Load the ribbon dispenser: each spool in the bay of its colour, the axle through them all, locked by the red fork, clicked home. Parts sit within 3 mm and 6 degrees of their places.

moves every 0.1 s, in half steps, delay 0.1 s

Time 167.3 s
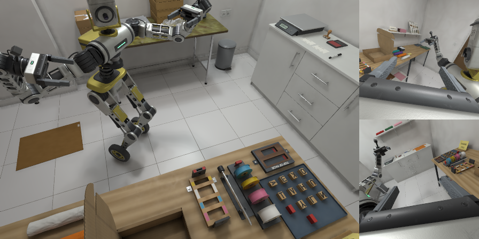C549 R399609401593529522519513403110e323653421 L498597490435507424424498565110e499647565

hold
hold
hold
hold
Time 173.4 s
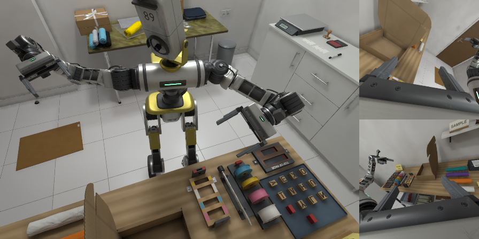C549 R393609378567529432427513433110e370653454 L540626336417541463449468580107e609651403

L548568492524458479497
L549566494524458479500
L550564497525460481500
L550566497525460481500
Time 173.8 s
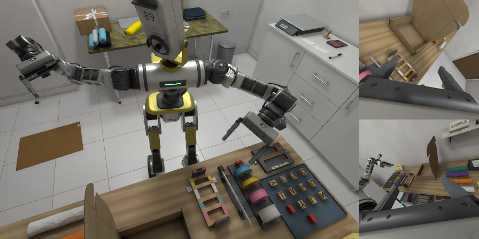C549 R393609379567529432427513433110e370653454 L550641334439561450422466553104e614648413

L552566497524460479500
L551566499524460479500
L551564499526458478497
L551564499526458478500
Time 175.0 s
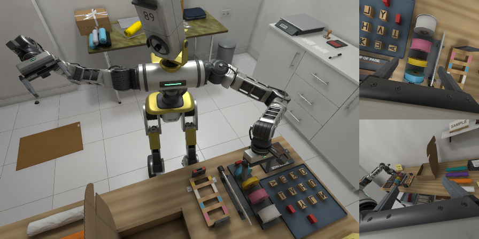C549 R393609378567529432427513433110e370653454 L580684334511595470406500465101e612650409

L500512500
L498506501
L498504501
L500502500
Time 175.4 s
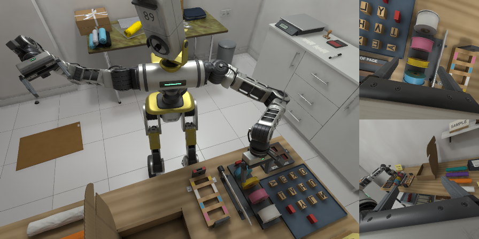C549 R393609378567529432427513433110e370653454 L580687335511595470406500465101e612651410

hold
hold
L499524498
L501550496501500502496
L501564496
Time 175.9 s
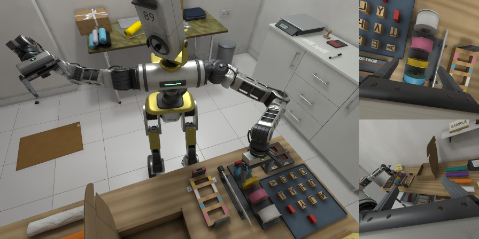C549 R393609379567529432427513433110e370653454 L580690334511595470406500465101e612652410

L499564498500500500493
L500556500
L500544500
L500524500
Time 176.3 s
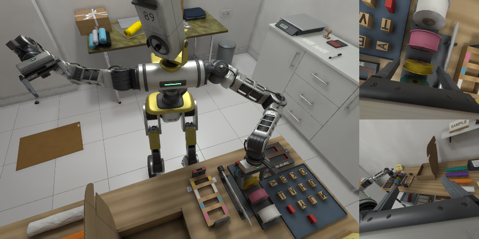C549 R393609378567529432427513433110e370653454 L580703334511595470406500465094e612657412

L500508500
hold
L500500500500502500481
hold
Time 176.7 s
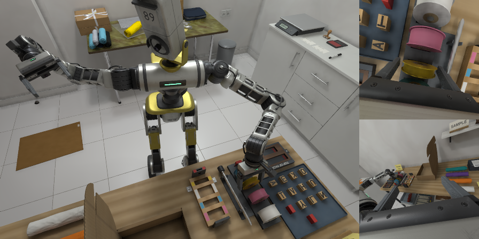C549 R393609378567529432427513433110e370653454 L580706334511595470406500465094e611658412

hold
hold
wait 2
L500478500
L500452500
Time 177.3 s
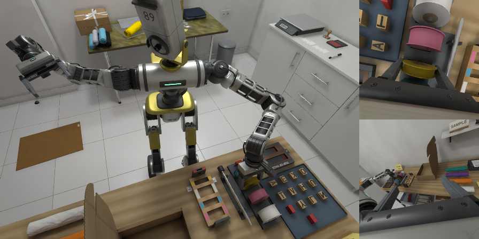C549 R393609378567529432427513433110e370653454 L580706334511595470406500466079e611658412

L498426501
L494412500
L471414502
L444428503502498499500
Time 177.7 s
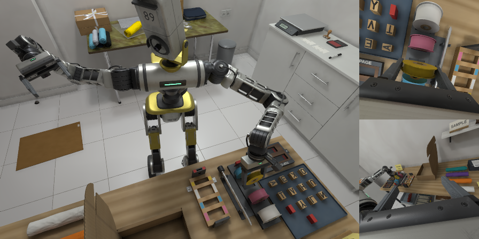C549 R393609378567529432427513433110e370653454 L579692334511595470406499466079e612653410

L421454504
L406480505e466496444
L400494505e461498444
L398498506e456486441
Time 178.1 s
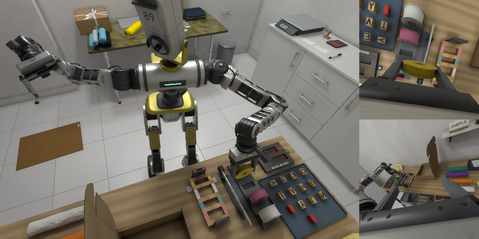C549 R393609378567529432427513433110e370653454 L563681335511595470406500465079e606651399

L398500506e457468443
L398504506e453462444
L405518508e449480450
L415536506e447506459
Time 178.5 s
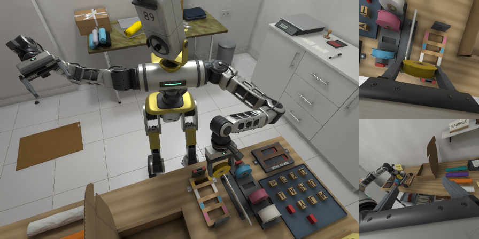C549 R393609378567529432427513433110e370653454 L538681337512595470406500465079e593645384

L444560505498498501500e465526478
L475576502
L494566500501500502500
L498546501
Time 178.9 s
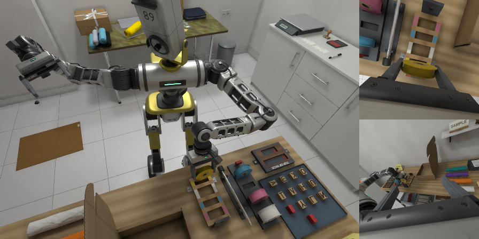C549 R393609378567529432427513433110e370653454 L528693338512595470407500464079e588650381

L500526500
L502514499
L502506499
L500504500
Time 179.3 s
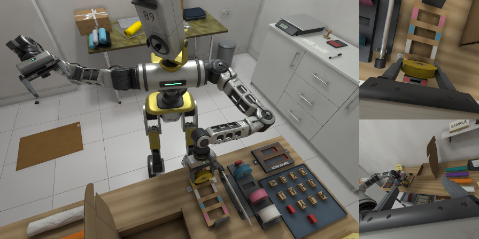C549 R393609378567529432427513433110e370653454 L528700338511595470407500464079e588653382

hold
hold
hold
L501500502
L501504504500502500500
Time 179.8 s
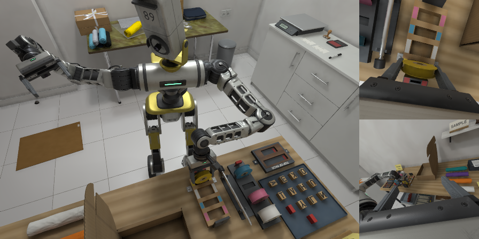C549 R393609378567529432427513433110e370653454 L528701338511595470407500464079e588653382

L501508504500504500500
L501510502
L500510500
L500510500
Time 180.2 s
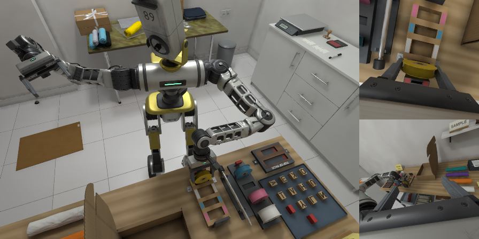C549 R393609378567529432427513433110e370653454 L528702338511595470406500466079e588654383

L500510500
L500510500
L500510500
L500510500
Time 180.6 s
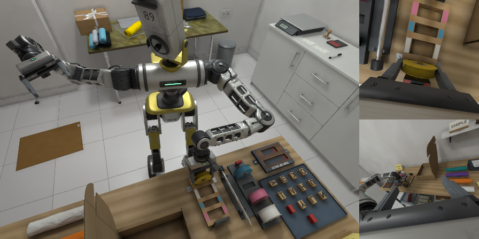C549 R393609378567529432427513433110e370653454 L528705338511595470406500466079e588655383

L500508500
hold
hold
L500502500500500500516
hold
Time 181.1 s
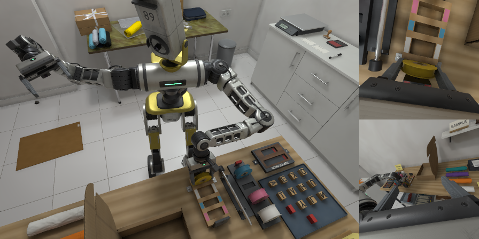C549 R393609378567529432427513433110e370653454 L528706338511595470406500466079e588656383

hold
hold
L500492500
L500470500
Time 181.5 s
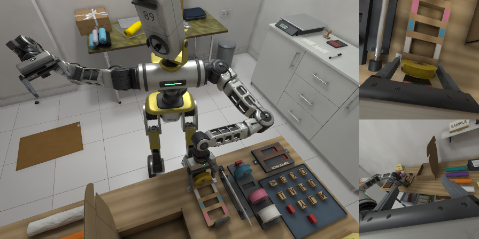C549 R393609378567529432427513433110e370653454 L528706338511595470406500466095e588656383

L500444500
L506418498
L518410490
L548428473
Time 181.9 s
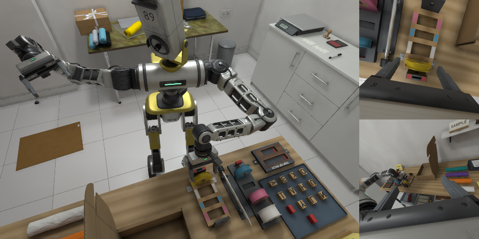C549 R393609378567529432427513433110e370653454 L529692338510595470406499466095e589651382

L575454459
L589478452497500499500
L594494448497500499503
L595500445497498499500
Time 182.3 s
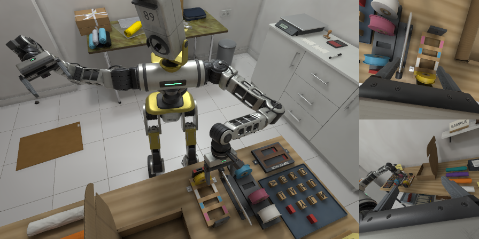C549 R393609378567529432427513433110e370653454 L545683328511595469406500466097e596645386

L595502445
L596502447497500499500
L596502447497500499500
L596502447497500499500
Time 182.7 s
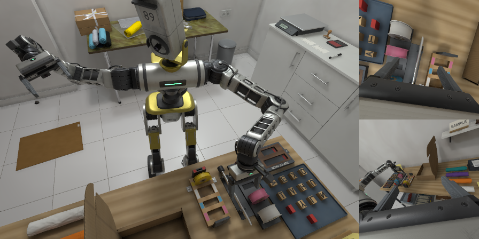C549 R393609378567529432427513433110e370653454 L567684316512594468406500465098e601644391

L594502448497500499503
L590504449497500499500
L576510456497500499500
L548522473
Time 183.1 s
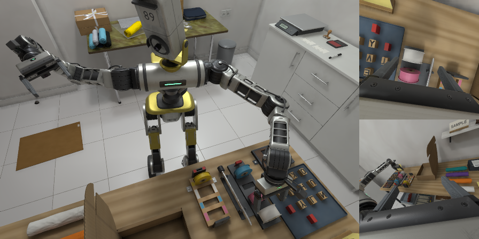C549 R393609378567529432427513433110e370653454 L587685305512594468406500465101e601643392

L521528488497500499500
L505518496
hold
hold
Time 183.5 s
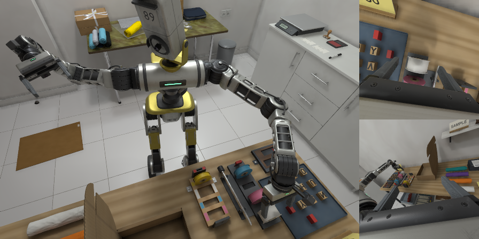C549 R393609378567529432427513433110e370653454 L592689302512593466406500465101e600645391

hold
L496524501
L494548502500500500496
L496560501
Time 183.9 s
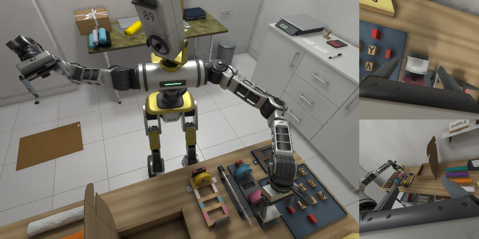C549 R393609379567529432427513433110e370653454 L591692303512593466406500465101e600645391

L497560499500500500495
L498554501
L500542500
L502522499
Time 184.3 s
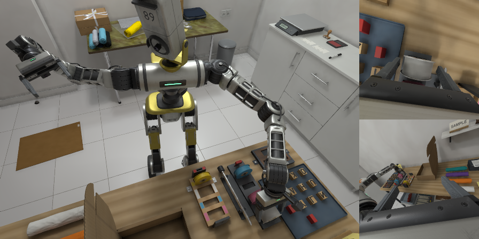C549 R393609378567529432427513433110e370653454 L591705303512593467406500465094e600651391

L500506500
hold
L501500502500500500481
hold
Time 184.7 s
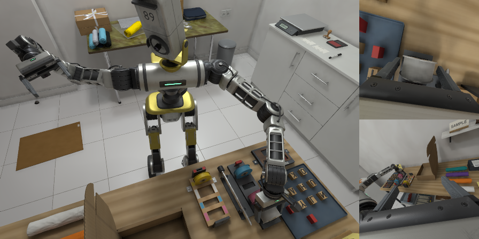C549 R393609378567529432427513433110e370653454 L591706303512593466406500465089e599652392

hold
hold
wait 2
L499478498
L499452498
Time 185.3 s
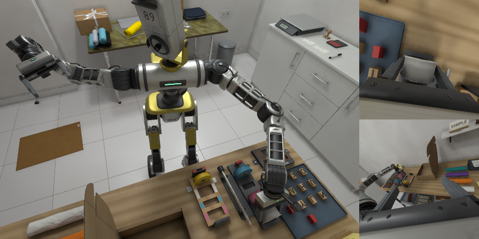C549 R393609378567529432427513433110e370653454 L591706303512593467406500465079e599652392

L500426500
L493412505
L472414510
L447428519e504464499
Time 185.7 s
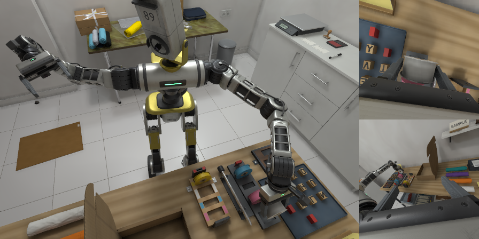C549 R393609378567529432427513433110e370653454 L589689303512593466406500465079e601646391

L428454530e501478497
L413478537
L407494537
L405500538
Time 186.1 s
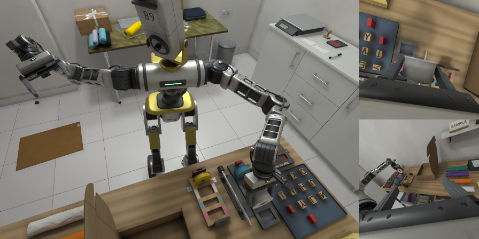C549 R393609378567529432427513433110e370653454 L573681310513593466406500465079e601642391

L405502538
L405500538
L405500538
L407504537
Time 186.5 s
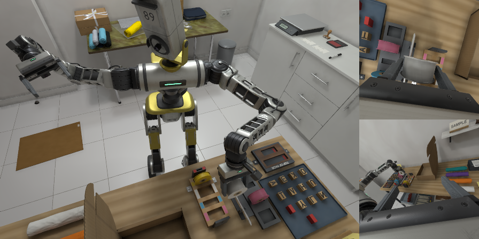C549 R393609378567529432427513433110e370653454 L552681319513593466406500465079e597643387

L411518536
L420536532
L448560520
L475574509
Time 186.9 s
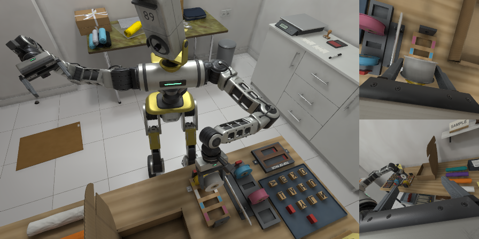C549 R393609378567529432427513433110e370653454 L533686326512593466406500465079e589646381

L492566503
L498546501
L500526500
L502512499
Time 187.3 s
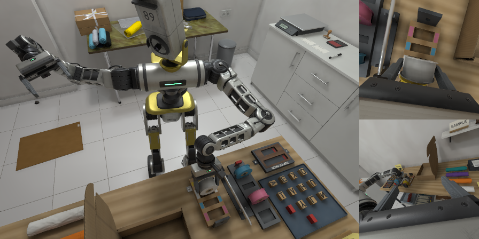C549 R393609378567529432427513433110e370653454 L531699327512593466406500465079e587652381

L502506499
L501504502
L501502502
hold
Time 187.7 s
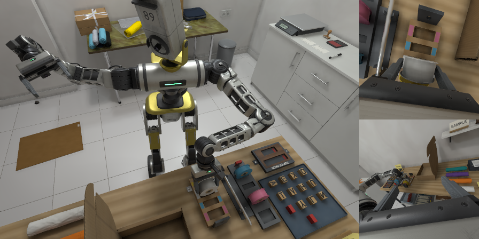C549 R393609378567529432427513433110e370653454 L532701327512593466406500465079e587653382

L500500500
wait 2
L500502500
L500506500
L500508500
L500510500
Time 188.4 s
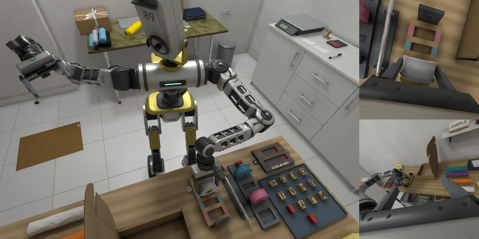C549 R393609378567529432427513433110e370653454 L532701327512593466406500465079e587654382

L500510500499500498500
L499510498
L499508498500500500500
L500508500
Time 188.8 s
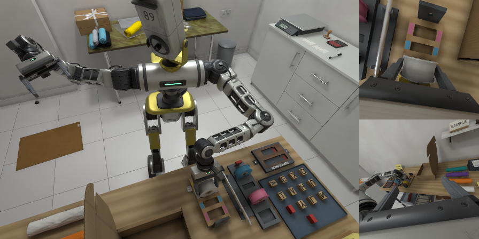C549 R393609378567529432427513433110e370653454 L532704327513593466406501465079e587655382

L501508502
L501510502e502496499
hold
hold
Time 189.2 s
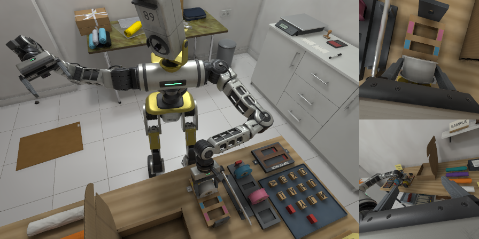C549 R393609378567529432427513433110e370653454 L532706327513593466406500465079e587655382

L500502500500500500516
hold
L500500500
L499482498
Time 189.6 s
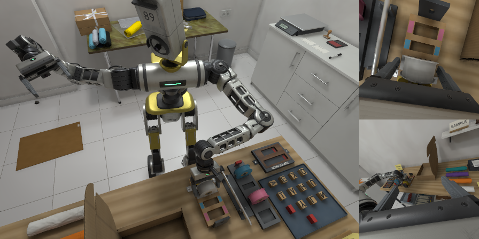C549 R393609378567529432427513433110e370653454 L532706327513593466406500465095e587655382

L499458498
L503430501
L508410506
L532416514
